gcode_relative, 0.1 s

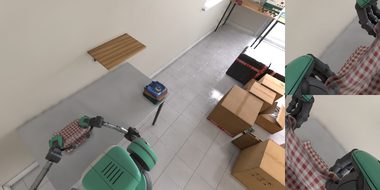R 539 -94 152, 18 7 -98, 92 35 19, 0, tips 16 41 123, 21 56 125, 4 57 125, -12 52 122, -28 54 109. L 546 73 155, 18 -7 -98, -90 39 -19, 0, tips 16 -41 123, 21 -56 125, 4 -55 124, -13 -52 122, -27 -54 109. Base. Camera 1 42 1225, 32 -51 -80, -75 -65 11

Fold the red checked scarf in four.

T1 G91 G1 X0.0 Y0.0 Z0.0 A0.0 B0.0 C0.0 S0.5
T2 G91 G1 X0.0 Y0.0 Z0.0 A0.0 B0.0 C0.0 S0.4
